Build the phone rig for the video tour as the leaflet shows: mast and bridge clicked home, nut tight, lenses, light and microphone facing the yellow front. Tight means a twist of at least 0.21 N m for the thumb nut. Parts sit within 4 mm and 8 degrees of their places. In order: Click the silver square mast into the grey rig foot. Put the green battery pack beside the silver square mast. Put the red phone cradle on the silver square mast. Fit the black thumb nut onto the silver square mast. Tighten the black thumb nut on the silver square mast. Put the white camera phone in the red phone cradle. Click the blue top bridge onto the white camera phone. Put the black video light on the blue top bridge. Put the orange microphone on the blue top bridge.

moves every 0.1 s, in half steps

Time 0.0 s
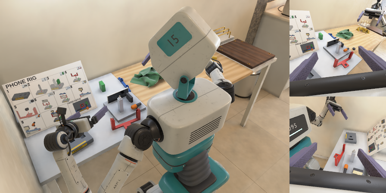C540 R509665510443537427425512565128e603686535 L441672432523535591593465490128e455710340

hold
R500494500 L500494500
R500482500e500482500 L500482500e500482500
R500466500e500464500 L500466500e502466500
R500454500e500454500 L500454500e498454500
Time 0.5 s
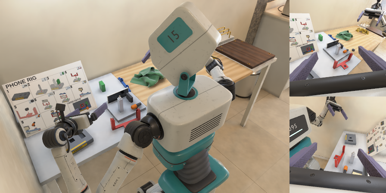C540 R509660510443537427425511565128e603682535 L442667432523535591593465490128e455706340

R500450500e498454502 L500450500e494452500
R500454500e498458500 L500454500e496456500
R500458500e500460500 L500458500e498458500
R500462500e500462500 L500462500e500462500
R500470500e502466498 L500470500e506468500
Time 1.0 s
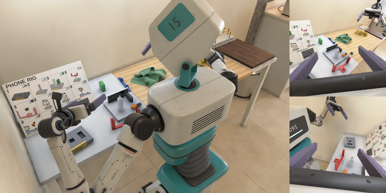C540 R510648510443537427425512565128e602670536 L441655432523535591593465490128e454694340

R500486500e504480498 L500486500e512482501
hold
hold
hold
hold
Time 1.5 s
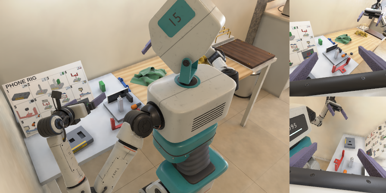C540 R509647510443537427425512565128e603667535 L441654432523535591593465490128e455692340

R510522509506512496460 L512484493
R519546521513524491460 L525470485
R527556525517530489460 L539458478
R527558525517530487500 L543450476
R527558527515530485460 L546446472
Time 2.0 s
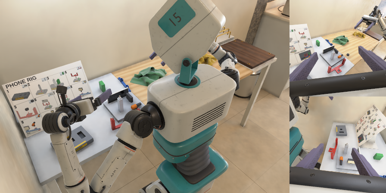C540 R515660516432551447443509582082e618668532 L450644427523535591593465490128e453689340

R527558527513530485472 L548446472
R529558528513530485500 L545450476
R531558528513530483500 L537458480
R531558528511530483500 L521476489
R531558526511530483500 L506492496
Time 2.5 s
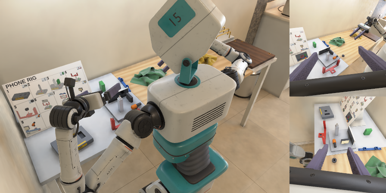C540 R523676523430566474470505595060e635665525 L459634422523536591593466490128e446682341

R531558526509532480500
R531556526507532480500
R533558526507530480500
R535558526507530480500
R535556526505530478500
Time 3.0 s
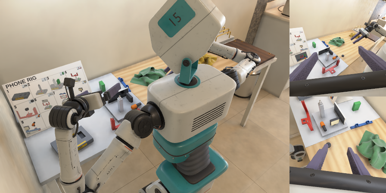C540 R532692530439579499499501600060e643661519 L459634422523535591593465490128e446682341

R531552524503528480500
R519532515501518488500
hold
hold
R500500500
hold
